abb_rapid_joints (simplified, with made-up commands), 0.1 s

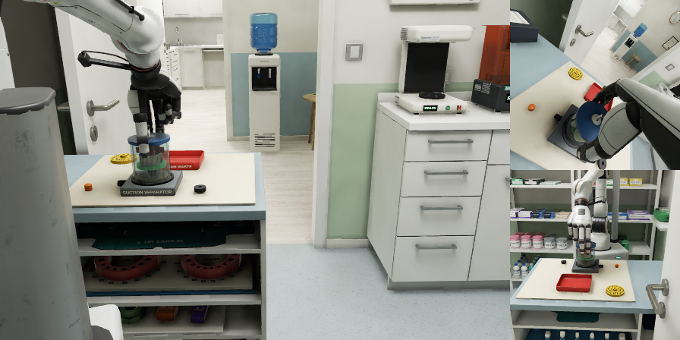R joints 30 -8 115 3 44 -35, 534 -213 126, 0 1 -100, 96 -27 -1, 110, tips 21 1 177, 34 132 178, 9 132 178, -14 57 94, -30 55 84. Torso joints 426. Base. Camera -517 -143 397, 90 -29 -32, -31 -95 -1
MoveAbsJ [30.4,-7.9,115.1,3.3,44.1,-35.0], v10, fine, tool0;
g_MoveTo 109.7;
Set_thumb [21.4,0.8,176.8];
Set_index [33.9,131.8,178.2];
Set_middle [9.2,131.9,178.2];
Set_ring [-14.1,56.9,93.7];
Set_little [-30.3,55.4,84.2];
Set_torso [425.6];
Set_base [0.0,0.0,0.0];

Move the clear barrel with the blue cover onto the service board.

MoveAbsJ [30.3,-7.9,115.6,3.7,43.4,-34.9], v40, fine, tool0;
g_MoveTo 110.2;
Set_thumb [20.9,0.3,176.8];
Set_index [33.9,132.0,178.2];
Set_middle [9.3,132.1,178.2];
Set_ring [-14.2,57.0,93.6];
Set_little [-30.0,55.5,83.8];
Set_base [0.0,-0.1,0.0];
